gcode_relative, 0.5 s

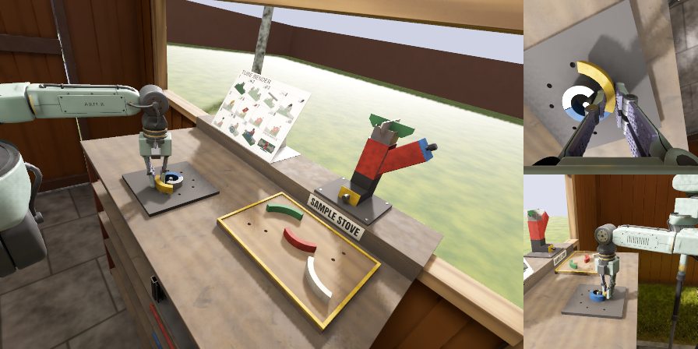R 637 176 42, 0 0 -100, -75 66 0, 14. Base. Camera 191 -364 494, 79 34 -50, 48 -86 17

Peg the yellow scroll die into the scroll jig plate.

G91 G1 X0.5 Y-0.4 Z-7.6 A0.0 B0.0 C0.0 S0.0
